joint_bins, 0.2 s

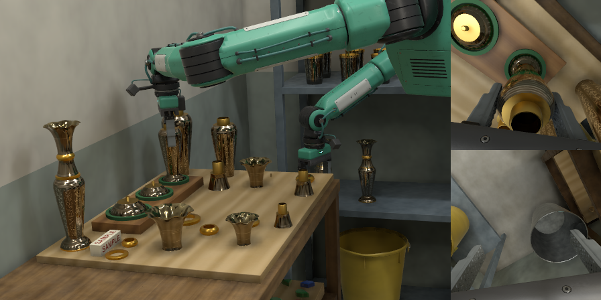R joints 64 27 -105 82 -112 62 -116, 561 -127 746, 0 0 -100, 0 100 0, 110. L joints 74 46 -81 78 80 -85 -97, 680 352 978, 0 0 -100, 78 -62 0, 61. Torso joints 738. Base. Camera -692 1599 1394, 67 -71 -24, -74 -67 -6

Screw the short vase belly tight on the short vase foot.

128 128 128 128 128 128 128 255 128 128 128 128 129 127 128 219 128 128 128 128
